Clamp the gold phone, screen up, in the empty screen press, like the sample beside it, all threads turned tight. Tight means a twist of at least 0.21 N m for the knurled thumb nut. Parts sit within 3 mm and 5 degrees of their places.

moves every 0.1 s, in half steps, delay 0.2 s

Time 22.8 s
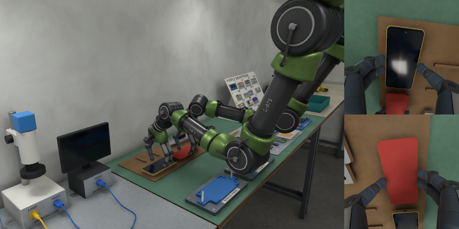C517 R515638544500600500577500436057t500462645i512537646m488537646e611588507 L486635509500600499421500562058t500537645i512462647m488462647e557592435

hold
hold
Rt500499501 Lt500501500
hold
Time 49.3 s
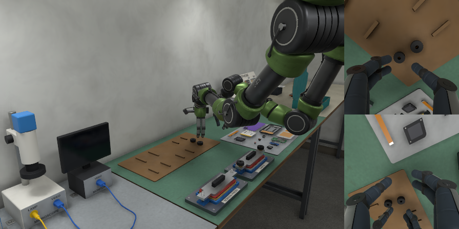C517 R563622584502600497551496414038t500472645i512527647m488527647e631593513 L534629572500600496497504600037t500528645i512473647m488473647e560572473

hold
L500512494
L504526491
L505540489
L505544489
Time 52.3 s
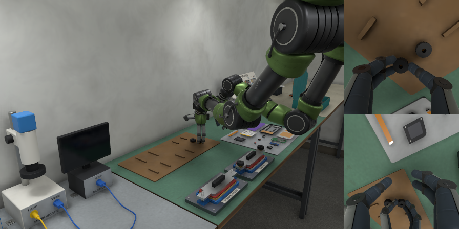C517 R563622583502600496551496414038t500472645i512527647m488527647e630593513 L535635570500600496497504600021t500520645i512481647m488482646e560573471

R394516488500486500500 L492476375500480500500t500489497i500510497m500507498
R384518486500484500500 L490486364498478499500
R382518487502482501500 L492492360498480499500
R390516488502484501500 L492494360498484499500
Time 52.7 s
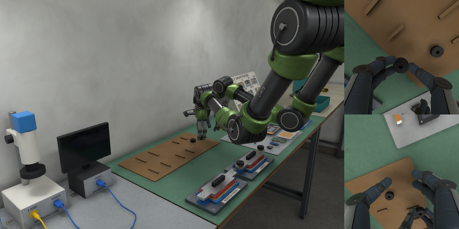C517 R550625582503600496556495418038t500472645i512527647m488527647e623591517 L534627556500600497488503599021t500520645i512481647m488482646e563583458

R411512489501486503500 L492496360498486499500
R437508491499490502500 L492496360498488499500
R464504493 L491496362498486499500
L493496362500486500500
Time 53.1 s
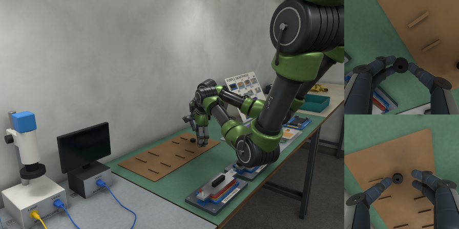C517 R530628581503600497564496423038t500472645i512527647m488527647e611585521 L532625532501600497478503597021t500519645i512481647m488482646e567592439

L493494362500482500500
L491494362497482501500
R503500499502500501500 L491494362497478501500
L491496362497476501500
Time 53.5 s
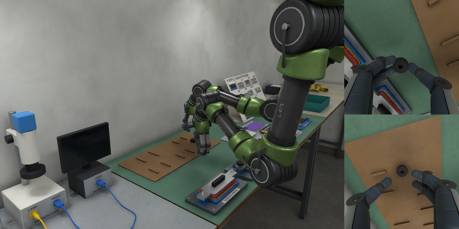C517 R526628580503600496566495425038t500472645i512527647m488527647e608583522 L530625508501600498470503595021t500519645i512481647m488482646e573597420

L493496362498474499500
L493494362498472499500
L493494362498468499500
L492494364497464501500
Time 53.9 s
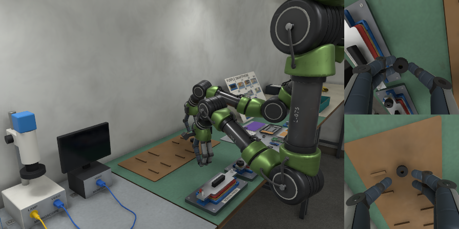C517 R526629580503600497566496425038t500472645i512527647m488527647e608583522 L528624484502600497457503590021t500519645i512481647m488482646e583597404

L492494369499462502500
L494496376499466502500
L493506402497474501500
L496514431497484501500
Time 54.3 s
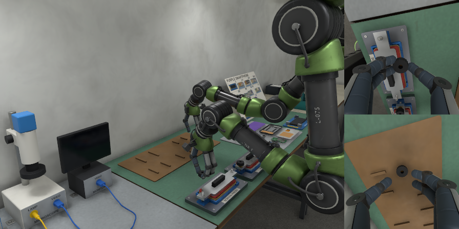C517 R526629580503600497566496425038t500472645i512527647m488527647e608583522 L527623461502600498439503579021t500519645i512481647m488482646e597594394

L498514464
hold
hold
hold
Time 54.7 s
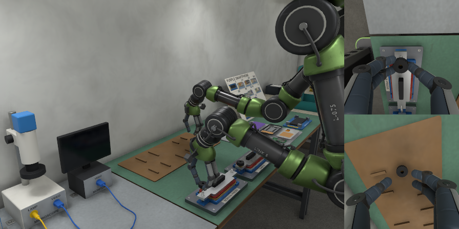C517 R526629580503600497566496425038t500472645i512527647m488527647e608583522 L526624448502600498430503572021t500519645i512481647m488482646e608591393

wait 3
R504498502
L502500501
hold
hold
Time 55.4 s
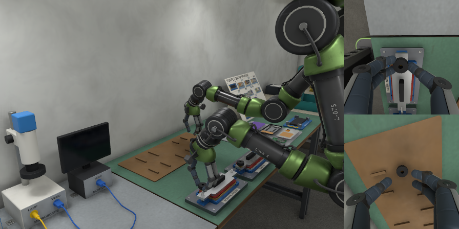C517 R526629580503600497566496425038t500472645i512527647m488527647e608583522 L526625447502600497430504571021t500519645i512481647m488482646e608591392

L503498499
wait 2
R502514496
R502528496
R502542494500498500500
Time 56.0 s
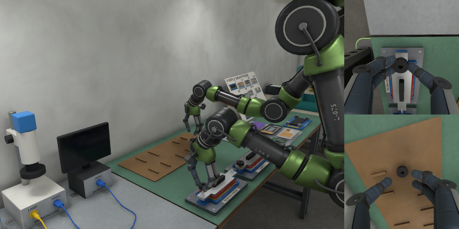C517 R526629580503600497566496425038t500472645i512527647m488527647e608583522 L526625447502600497430504571021t500519645i512481647m488482646e608591392

R502544494
R502544496
R503538499
R503524499
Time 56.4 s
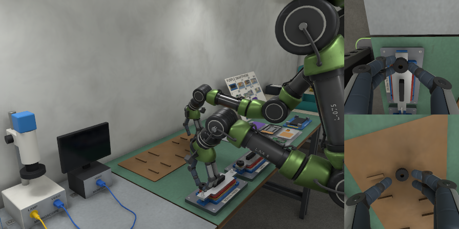C517 R526635580503600497567496425038t500472645i512527647m488527647e609583521 L526625447502600497430504571021t500519645i512481647m488482646e608591392

hold
hold
hold
Rt500504500i500495500m500495500
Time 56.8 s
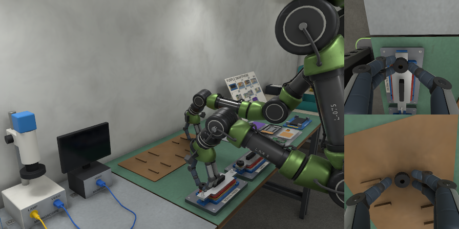C517 R526640580503600497567496426038t500472645i512527647m488527647e609584521 L526625447502600497430504571021t500519645i512481647m488482646e608591392

Rm500494500
Rt500505500i500495500
Rt500504500i500495500m500494500
Rt500504500i500495500m500494500
Rt500504500i500495500m500494500
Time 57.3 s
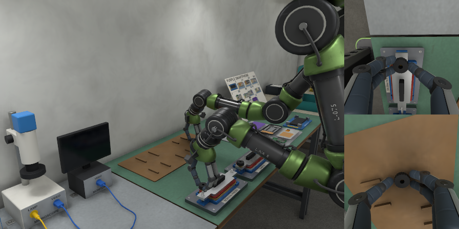C517 R526640580503600497567496426029t500476645i512523647m488522647e609584521 L526625447502600497430504571021t500519645i512481647m488482646e608591392

Rt500502501i500494500m500497500
Rt500501500i500499500m500498499
Rt500505498i500497498m500495498
Rt500509496i500495497m500493497
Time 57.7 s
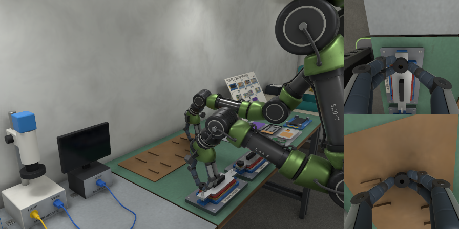C517 R526640580503600497567496426023t500479646i512519647m488519647e609584521 L526625447502600497430504571021t500519645i512481647m488482646e608591392

hold
Rt500507498i500494499
R501494498m500493498
R501484498
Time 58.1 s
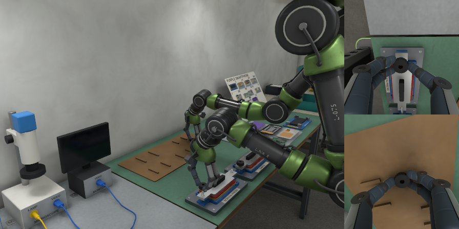C517 R526640580503600497567496426020t500480645i512518646m488518647e609584521 L526625447502600497430504571021t500519645i512481647m488482646e608591392

R502470496i500494498
R505448487500498500500
R512432472500494500500
R522438438500486500500
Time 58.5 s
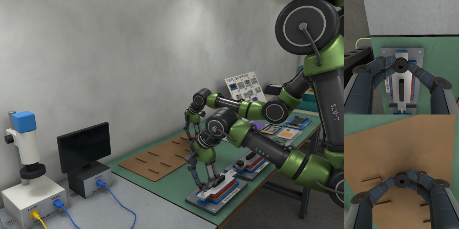C517 R526638579503600497567496426020t500480645i512517647m488517647e609584521 L526625447502600497430504571021t500519645i512481647m488482646e608591392

R533454405500478500500t500508497
R541474383498474499500t500509497i500494498m500493498
R544484373498472499500t500510496i500493497m500492497
R543490371498470499500i500492497m500491497 Lt500490496m500508497
